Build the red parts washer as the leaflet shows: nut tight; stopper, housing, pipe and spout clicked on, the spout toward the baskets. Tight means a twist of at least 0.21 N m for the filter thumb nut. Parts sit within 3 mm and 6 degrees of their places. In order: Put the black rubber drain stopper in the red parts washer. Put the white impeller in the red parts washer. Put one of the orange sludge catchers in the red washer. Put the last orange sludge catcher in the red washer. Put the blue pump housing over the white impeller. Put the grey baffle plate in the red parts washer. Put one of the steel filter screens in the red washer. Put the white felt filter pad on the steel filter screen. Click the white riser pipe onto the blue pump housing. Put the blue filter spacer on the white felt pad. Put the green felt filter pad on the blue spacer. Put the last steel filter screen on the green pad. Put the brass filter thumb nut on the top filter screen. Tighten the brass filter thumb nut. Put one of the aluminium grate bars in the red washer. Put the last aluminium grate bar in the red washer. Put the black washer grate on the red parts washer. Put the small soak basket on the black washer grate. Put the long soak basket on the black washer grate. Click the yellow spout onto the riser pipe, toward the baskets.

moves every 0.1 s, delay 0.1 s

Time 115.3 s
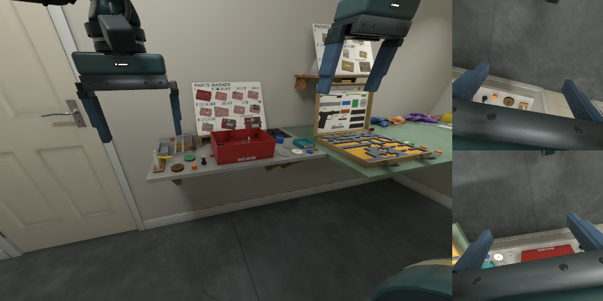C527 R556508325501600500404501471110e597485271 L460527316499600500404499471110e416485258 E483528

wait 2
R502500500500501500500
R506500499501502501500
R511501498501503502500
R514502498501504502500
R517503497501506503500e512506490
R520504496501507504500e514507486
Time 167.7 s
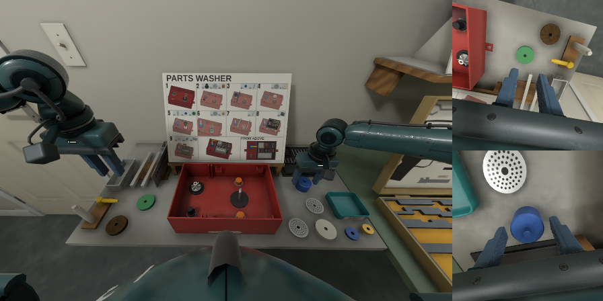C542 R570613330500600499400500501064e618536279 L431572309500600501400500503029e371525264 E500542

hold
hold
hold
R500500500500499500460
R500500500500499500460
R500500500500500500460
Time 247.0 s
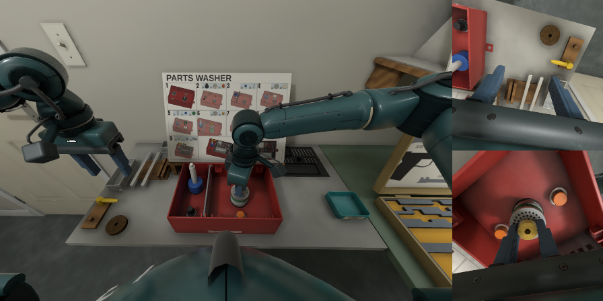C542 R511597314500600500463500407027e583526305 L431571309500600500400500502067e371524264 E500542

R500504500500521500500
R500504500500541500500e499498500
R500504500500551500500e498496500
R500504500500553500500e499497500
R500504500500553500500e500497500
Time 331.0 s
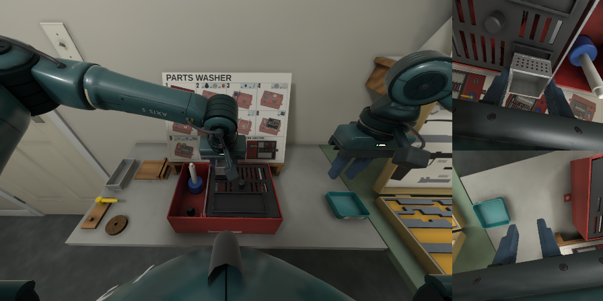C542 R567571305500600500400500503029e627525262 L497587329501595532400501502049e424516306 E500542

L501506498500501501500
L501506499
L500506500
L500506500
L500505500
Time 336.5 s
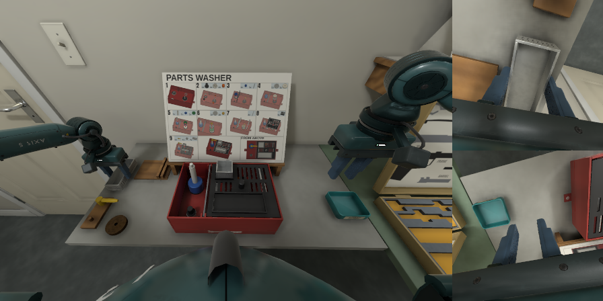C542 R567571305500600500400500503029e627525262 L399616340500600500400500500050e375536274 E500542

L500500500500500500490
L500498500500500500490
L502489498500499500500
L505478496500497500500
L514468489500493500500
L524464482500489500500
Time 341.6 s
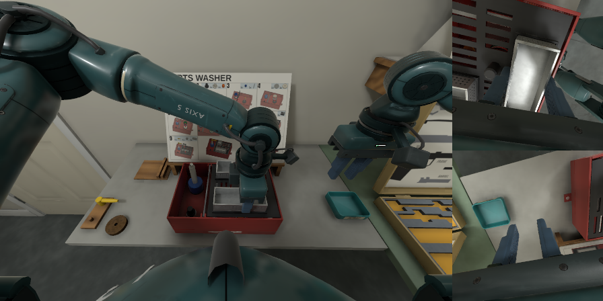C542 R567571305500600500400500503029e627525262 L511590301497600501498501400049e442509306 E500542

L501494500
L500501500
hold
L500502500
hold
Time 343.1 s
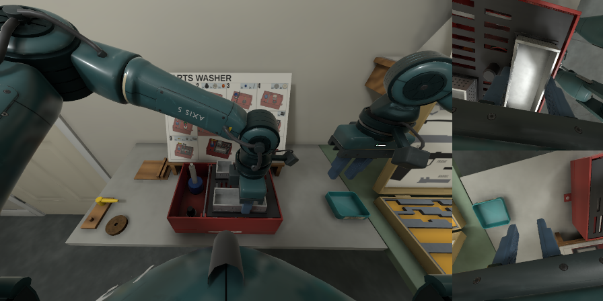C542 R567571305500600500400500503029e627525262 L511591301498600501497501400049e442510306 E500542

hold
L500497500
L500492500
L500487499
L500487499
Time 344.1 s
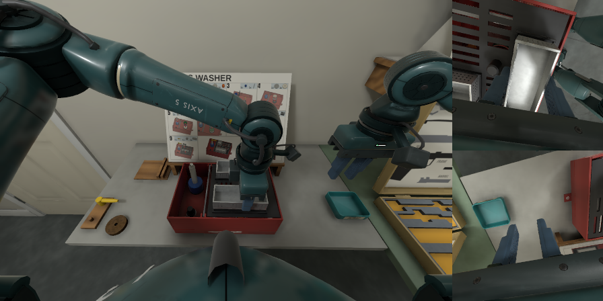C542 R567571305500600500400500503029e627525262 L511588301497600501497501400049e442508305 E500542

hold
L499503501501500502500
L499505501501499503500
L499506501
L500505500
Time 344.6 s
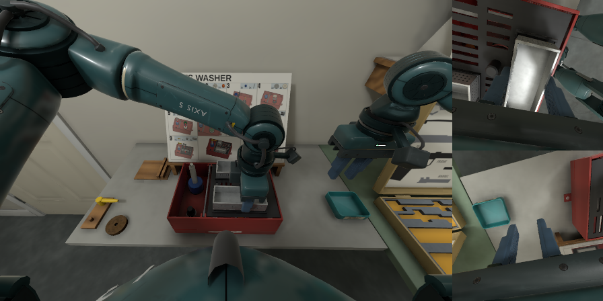C542 R567571305500600500400500503029e627525262 L511589302495600502498502400049e443508306 E500542

L500505500
L500506500
L500506500
L499507500
hold
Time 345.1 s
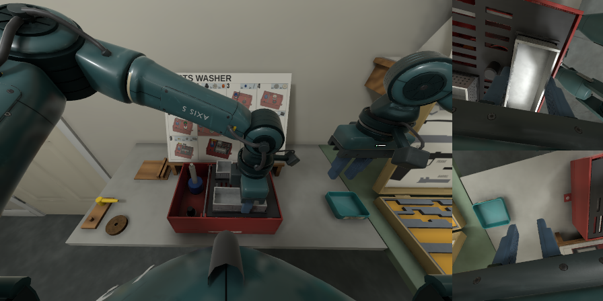C542 R567571305500600500400500503029e627525262 L511591302494600501498501400049e444509306 E500542

L499507500
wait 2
L500504500
L500502500
L501501500501501500500
hold
L501501501
L501501500
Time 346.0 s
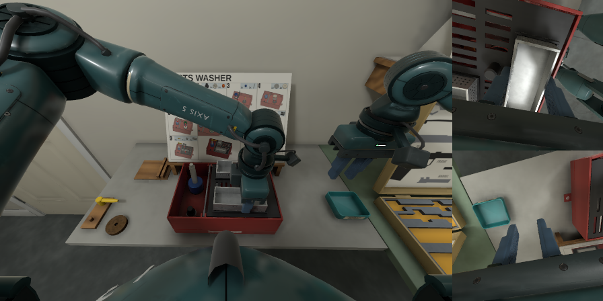C542 R567571305500600500400500503029e627525262 L511591302495600502497502400049e444509306 E500542

L501503500
L500504500
L500505500500500500500
L499506500
L499506500
hold
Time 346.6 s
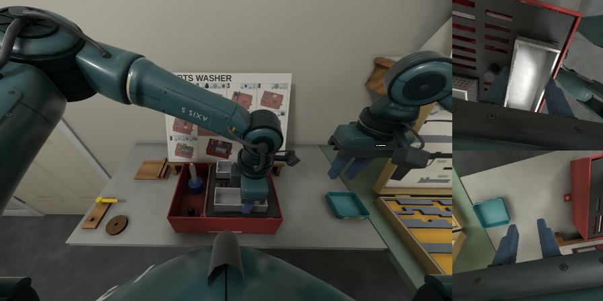C542 R567571305500600500400500503029e627525262 L511591302496600502497501400049e444510306 E500542

hold
L500503500
L500501500500500500500
L499501500
hold
L498501500
L499502500500500501500
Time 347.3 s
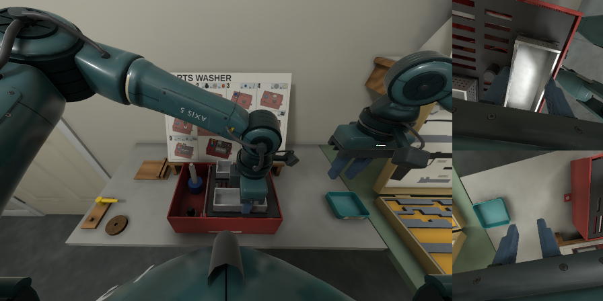C542 R567571305500600500400500503029e627525262 L511592302496600501497501400049e443510306 E500542

L499503500500500502500
L500504500
L500504500500500502500
hold
L500504500501500502500
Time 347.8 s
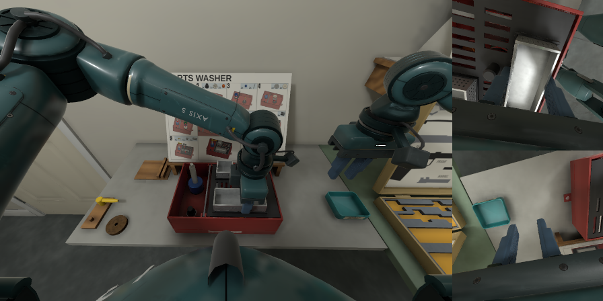C542 R567571305500600500400500503029e627525262 L511592302495600501497501400049e444510306 E500542

hold
hold
L500504500500500501510
L500504500500500501507
hold
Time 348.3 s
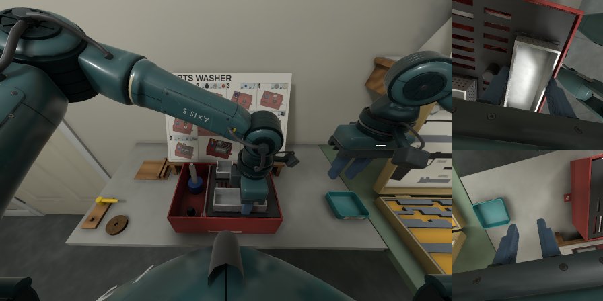C542 R567571305500600500400500503029e627525262 L511592302494600501497501400056e444510306 E500542

hold
L500498500
L500486500
L497473500e493484493
L482470501
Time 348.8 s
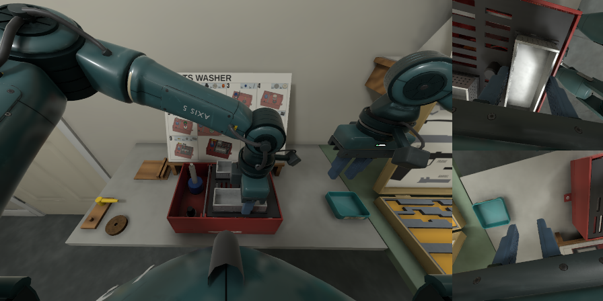C542 R567571305500600500400500503029e627525262 L511589302494600501497501400056e444509306 E500542

L464474503
L451483505
L446491505
L445496505500500500500
L445499506e446503481
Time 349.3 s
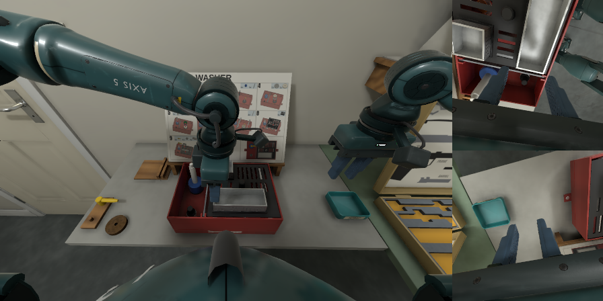C542 R567571305500600500400500503029e627525262 L490579304494600502497502400056e424503301 E500542

L444501506500500500500e447506477
L445502506e449509474
L445503505500500500500e450513470
L445504506e452516467
L445505506e456519465
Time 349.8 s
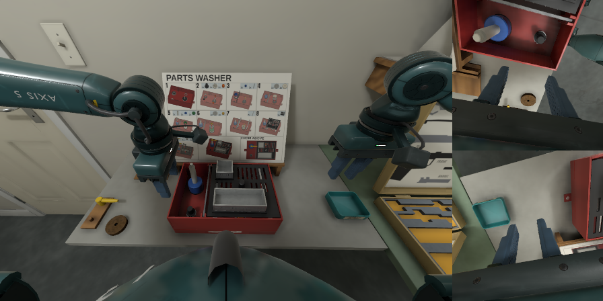C542 R567571305500600500400500503029e627525262 L461580307495600502497502400056e395508288 E500542

L445506506500500500500e460520462
L445507505
L446508505
L446509506
L446510506500500500500
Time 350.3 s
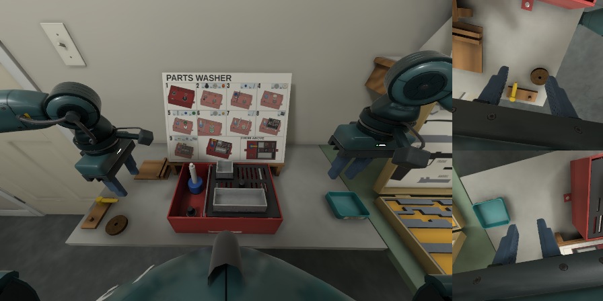C542 R567571305500600500400500503029e627525262 L433583310496600502497502400056e375519269 E500542

L446512506
L446514506
L448517506
L451519506
L463523505
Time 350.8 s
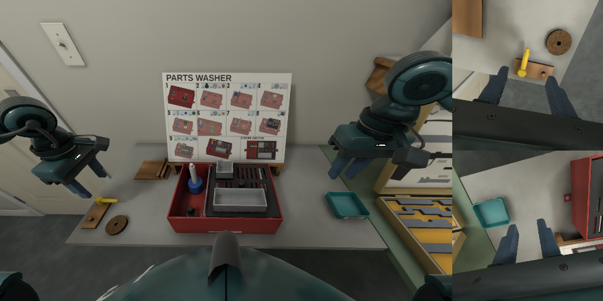C542 R567571305500600500400500503029e627525262 L405591312496600501497501400056e366532251 E500542

L476524504501500500500
L489517502
hold
L500500500
hold
L500500500500500500480
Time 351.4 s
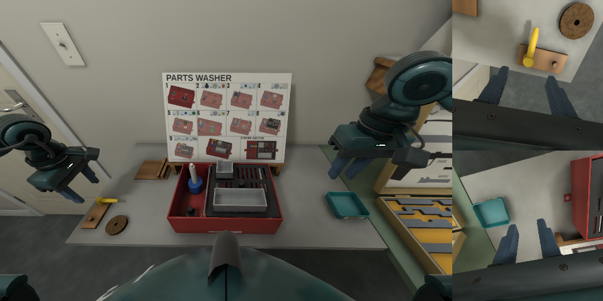C542 R567571305500600500400500503029e627525262 L396599314496600502497502400056e365536246 E500542

hold
hold
hold
hold
hold
L501502500
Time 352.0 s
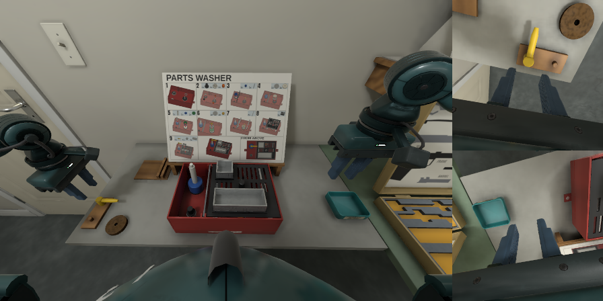C542 R567571305500600500400500503029e627525262 L396599314497600502497502400036e365536246 E500542

L503511500
L504521500500499500500
L502529500
L500531501
L499527501
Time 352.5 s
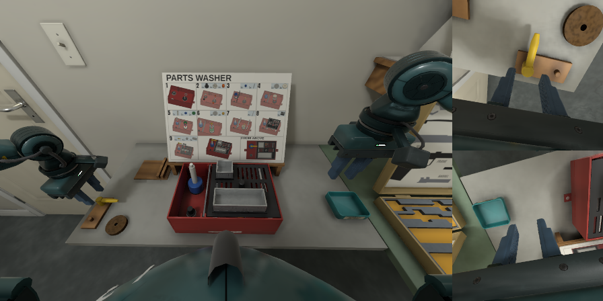C542 R567571305500600500400500503029e627525262 L397608314496600502498502400036e365536248 E500542

L499519501
L500510500
hold
hold
hold
L500500500500500500464
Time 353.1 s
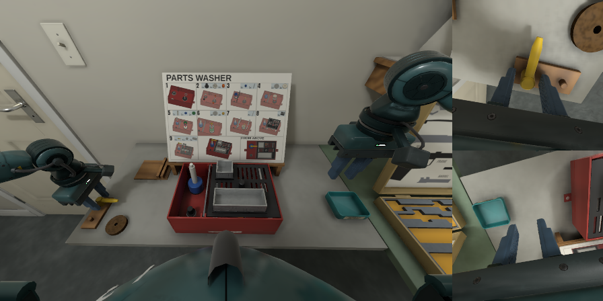C542 R567571305500600500400500503029e627525262 L397615314497600502498502400036e365537250 E500542

hold
hold
hold
hold
hold
L500496500
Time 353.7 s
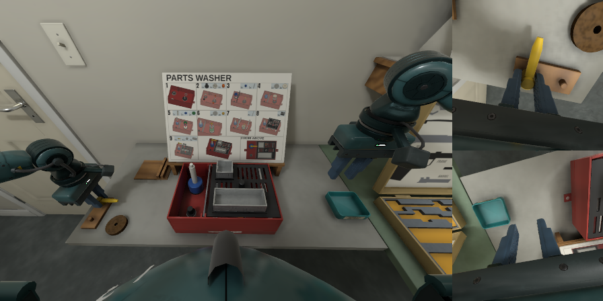C542 R567571305500600500400500503029e627525262 L397615314497600502498502400019e365537250 E500542

L500489500
L504479500
L510469501
L520464502
L531463504
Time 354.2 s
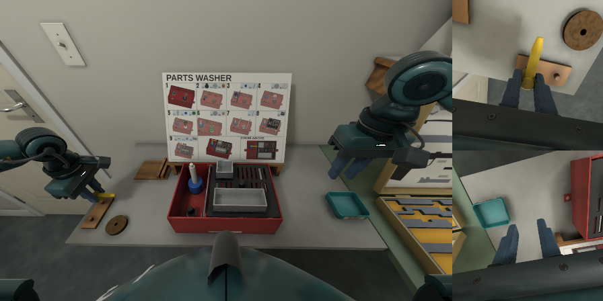C542 R567571305500600500400500503029e627525262 L400605314497600502498502400019e365536249 E500542

L540464506
L545467506499500499500
L547470506
L548472507
L548473507e520478536
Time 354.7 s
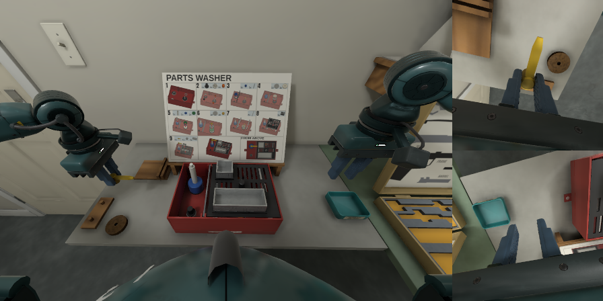C542 R567571305500600500400500503029e627525262 L422587317497600502498502400019e369529261 E500542

L549475507500500499500e523476535
L550476508e526476534
L551478508e530478534
L552480508500501498500e533480532
L553482508
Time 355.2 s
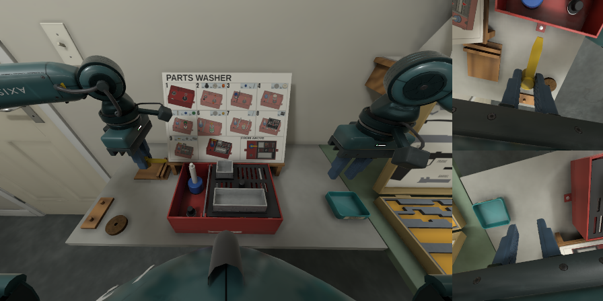C542 R567571305500600500400500503029e627525262 L448575321498600502498502400019e382517280 E500542

L552486508
L551491508
L542501507500500499500
L528512504
L513517502
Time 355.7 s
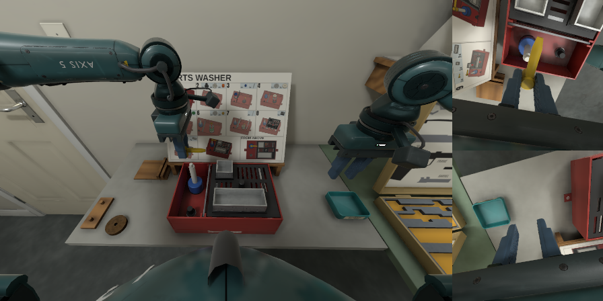C542 R567571305500600500400500503029e627525262 L472571324499600501497501400019e402510295 E500542

L504514501
L501507501e501500501
hold
hold
L499501500
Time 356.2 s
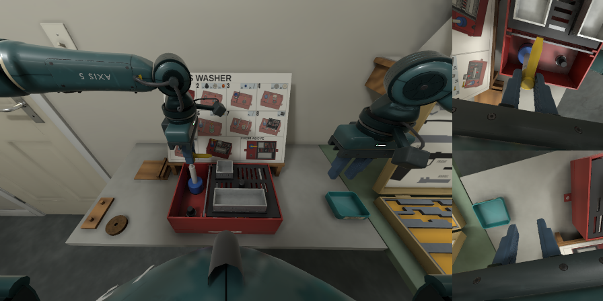C542 R567571305500600500400500503029e627525262 L474576325500600502497502400019e405512297 E500542

hold
L499503500500499500500
L499506501499499500500
L498508501498499500500
L499508501499499500500
L500506500
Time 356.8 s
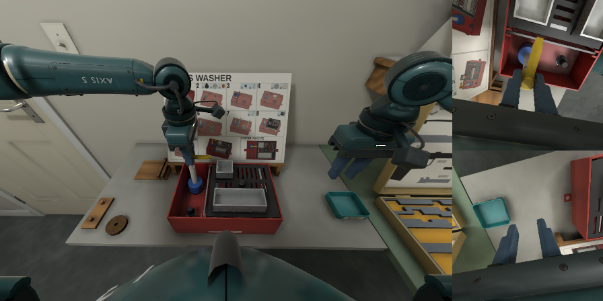C542 R567571305500600500400500503029e627525262 L474578325500600500498500400019e405513298 E500542

L500505500
L500507500
L499512500
L499517500
L499521500
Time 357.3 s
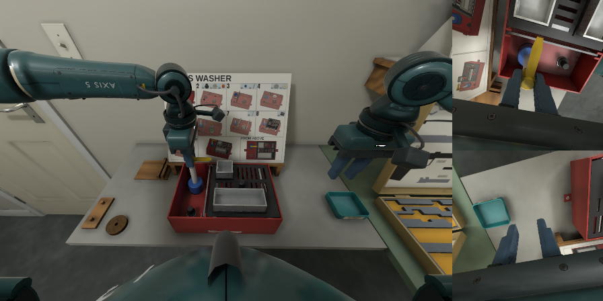C542 R567571305500600500400500503029e627525262 L474580326500600501499501400020e405514298 E500542

L498519501
hold
hold
hold
hold
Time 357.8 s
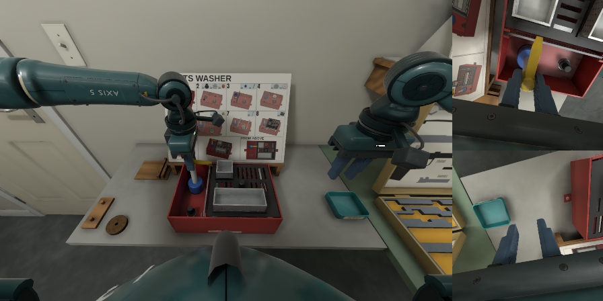C542 R567571305500600500400500503029e627525262 L474583326500600501499501400019e404516299 E500542

L499507500
L499504500500500500500
L499502500
L499499500
hold
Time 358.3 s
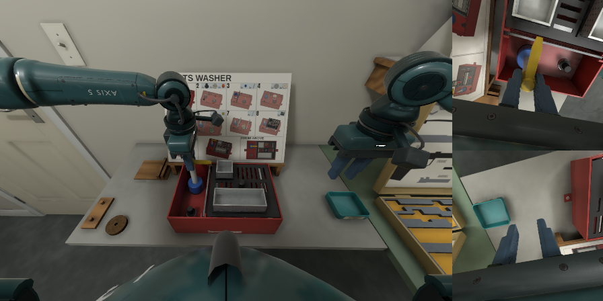C542 R567571305500600500400500503029e627525262 L474583325501600501499501400019e404516298 E500542

hold
hold
L500499500500500500520
hold
hold
hold
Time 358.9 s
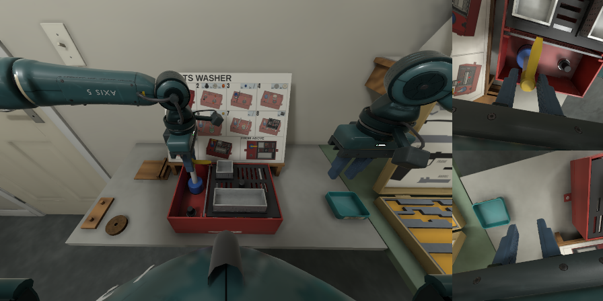C542 R567571305500600500400500503029e627525262 L474583325501600501499501400033e404516298 E500542

hold
hold
L500492500
L500480500
L496467497500501500500e496484491
L488460492500504501500e490482486
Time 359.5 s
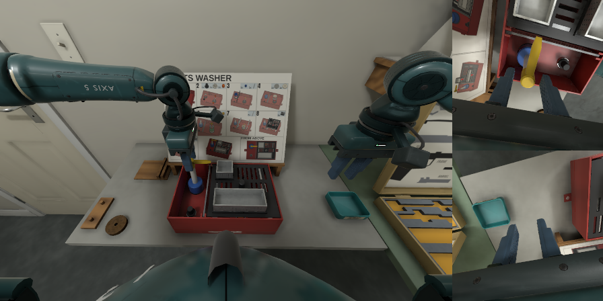C542 R567571305500600500400500503029e627525262 L474579325501600501499501400039e404514298 E500542

L478459486500509501500e481485480
L469466480500513501500e472492475
L462474477499515501500e467499471
L458481475499516501500e464505468
L456491474499517501500e464510466
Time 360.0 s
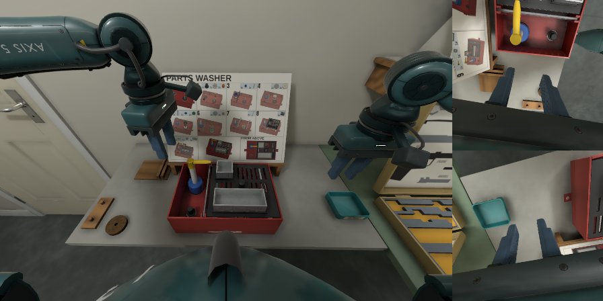C542 R567571305500600500400500503029e627525262 L461561318500600501483501402039e393508287 E500542

L456502473499517501500
L463513478499514501500
L476523487500509501500
L489523494
L497513498499501501500
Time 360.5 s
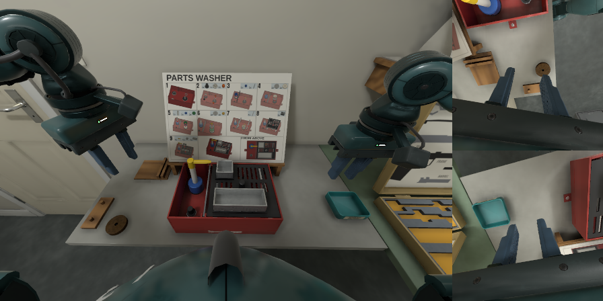C542 R567571305500600500400500503029e627525262 L442563306499600501458500409039e377517271 E500542

hold
L500500500
hold
hold
hold
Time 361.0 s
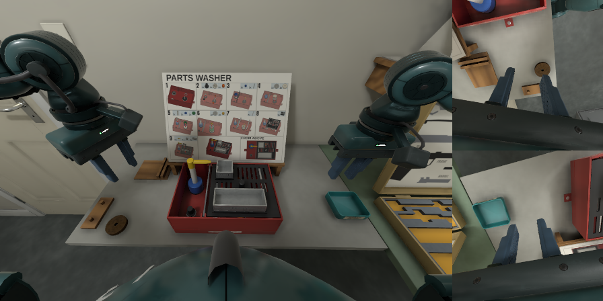C542 R567571305500600500400500503029e627525262 L441566306498600500457499409039e376518271 E500542

hold
hold
hold
hold
hold
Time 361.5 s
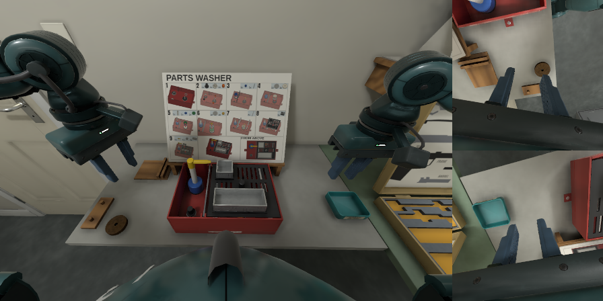C542 R567571305500600500400500503029e627525262 L441566306498600500458499409039e376518271 E500542

done
